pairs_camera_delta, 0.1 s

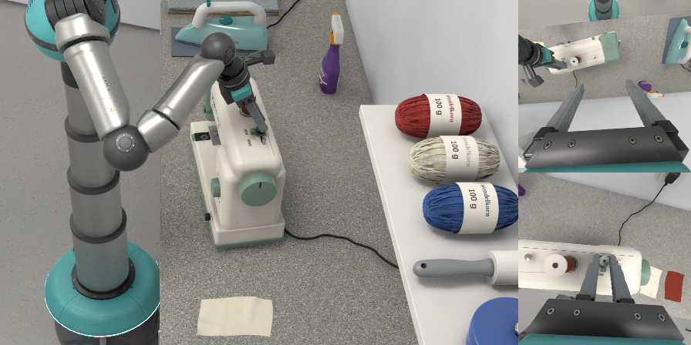R 5 -111 1741, 37 58 72, 21 70 -68, 18. L 6 -430 1701, -8 70 71, -9 -71 70, 80. Camera 1472, 8 -70 -71

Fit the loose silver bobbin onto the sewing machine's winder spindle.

R: position x=+0 y=+4 z=+4 grip=-18
